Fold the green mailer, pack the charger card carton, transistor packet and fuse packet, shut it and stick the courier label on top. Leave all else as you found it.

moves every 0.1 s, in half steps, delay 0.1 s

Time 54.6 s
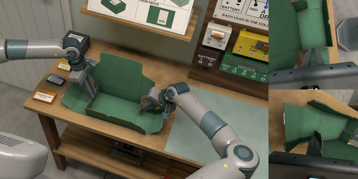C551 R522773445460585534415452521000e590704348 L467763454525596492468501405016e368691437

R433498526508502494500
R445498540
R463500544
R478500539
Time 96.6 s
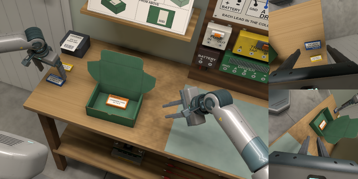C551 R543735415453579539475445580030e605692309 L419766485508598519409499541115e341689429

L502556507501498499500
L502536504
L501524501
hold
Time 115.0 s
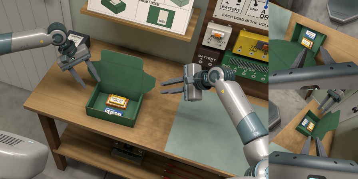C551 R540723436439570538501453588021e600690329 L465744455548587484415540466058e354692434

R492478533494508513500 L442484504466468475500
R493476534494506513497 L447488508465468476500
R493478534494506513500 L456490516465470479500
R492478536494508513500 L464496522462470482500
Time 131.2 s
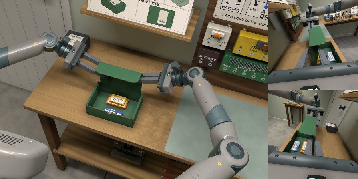C551 R512736457412538528529497596007e585711354 L483737466589538475471503404036e354711432

L501498499500500500464
hold
hold
hold
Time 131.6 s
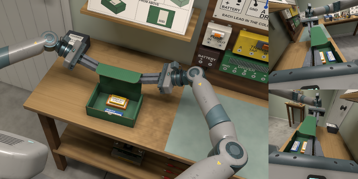C551 R512736457411538526527497596007e584711354 L483736466589538474470503405007e354711432

hold
hold
R498498496
R497498492500504500533
R496498483
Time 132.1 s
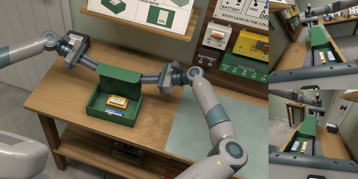C551 R512736457411538527528497596007e585711354 L483736466589538473470503405007e355711433

R499498477500504500539
R520498472501510501500
R541498470501516501504
R568500467501522501500
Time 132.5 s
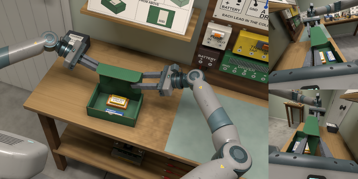C551 R514737453413538531532497595050e589711348 L483736466589538474471503404007e354711432

R580498465501522501495 L498498496503500500500
R570496477504510496500 L496500486514500496500
R546492491508496488493 L493500478526500492500
R529490507515482481500 L490502469536500490500
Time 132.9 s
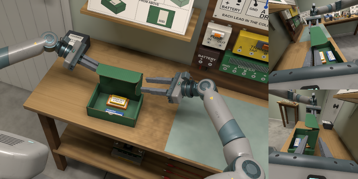C551 R525736449416538538539494592038e594711339 L483737464590538477471509405007e352712432

R519488515518474474489 L487506467540500488500
R516488518521468471500 L488508465542502487500
R512488516523466469491 L487510464542502487500
R502492515524466468500 L487512464542502487500
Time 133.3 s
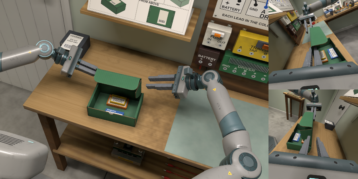C551 R528735452417547530522479595018e590707347 L481738460592536485473532409007e344714428

R492496515524468468493 L488514465542502487500
R478500512525468466500e467470551 L488518465540502488500
R469504510527468467500e470470545 L490520467540502488500
R459508509527468467500 L490522469542500489500
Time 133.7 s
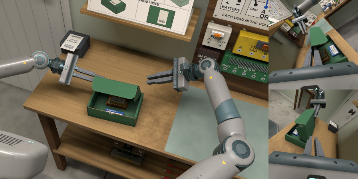C551 R526735454421557522500464593011e586703354 L480740455595531493476554419007e338718424

R452512508527468467497 L490522472540500488500
R445512507527470467500 L492516479529500491500
R444512506527470467500
R444514506525470469500
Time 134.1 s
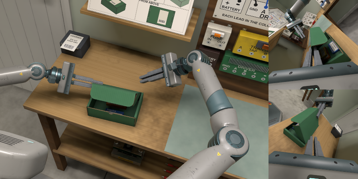C551 R518737456429568519478453585006e582699360 L479743451596527499480569430007e334722421

R442514504525468469494
R432522501527468470500
R422528494525470472500 L500500497
R419536486519480479500
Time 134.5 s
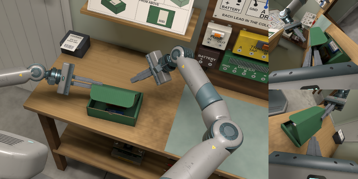C551 R508741457437576517456447573000e578697365 L479743451596527499480569431007e334722421

R427538480512488487500
R447528481 L498504493e501500501
L498508490500500500533
L495512488
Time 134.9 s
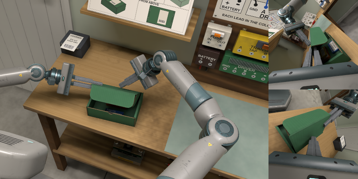C551 R498746454441579518449446567000e576698366 L478744451596527499480570431024e334722421

L489512488500500500522
L471510493498496496500
L450508501498490490504
L428506511496484486500
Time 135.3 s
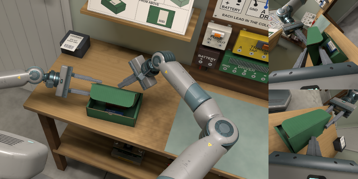C551 R498746454441579518449446567000e576698366 L475746450597525500482569430051e330724418

L416502513496484486495
L426500498506494497500
L446496476516506512493
L468492458524514524500
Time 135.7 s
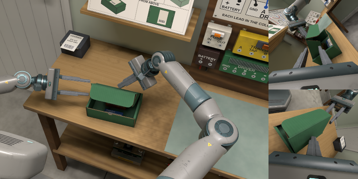C551 R497746454441579518449446567000e576698366 L463746450597522505488571431038e321726410

L476490449527518530493
L477490447527520533500e488422513
L476490446529520534493
L479490446529520534500
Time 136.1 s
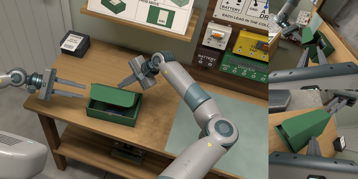C551 R497746454441579518449446567000e576698366 L459745442593537500469577444024e318714411

L482492446530520532493
L489490450530520532500
L499490453530520532494
L525486460531522531500
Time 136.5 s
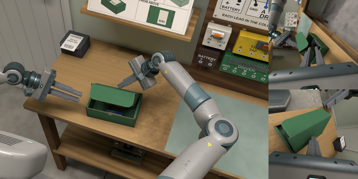C551 R497746454441579518449446567000e576698366 L457744434585553498450578461011e318706413

L554484468533522529497
L585480477534522528500
R501502496 L605478482534520525494e638460586
R500506492e500498500 L606480488531518523500e634458578
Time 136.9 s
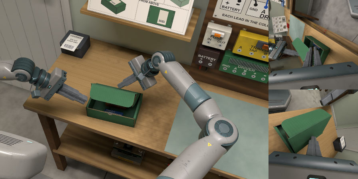C551 R497746454441579518449446567000e576698366 L468741430575566499435574482000e332701424

R496510486 L593482490526516518500
R496508486 L561486493
L532492494
L511494497504502501500
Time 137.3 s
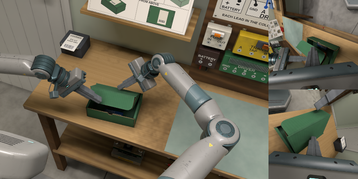C551 R497747453441579518449446567000e577698365 L479739429570572502428570494000e348696431

hold
hold
hold
R498502493500496500500 L506520503500496500500
R497506489500492500500 L510540509500492500500
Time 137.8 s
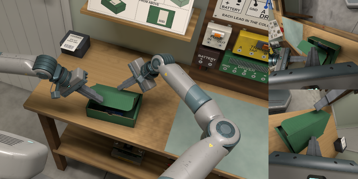C551 R497747452441579518449446567000e577698365 L480739429570572502429570495000e348696432

R495510485 L510552509
R495512485 L507550507
R495512485 L501544501
R496512486 L500540497
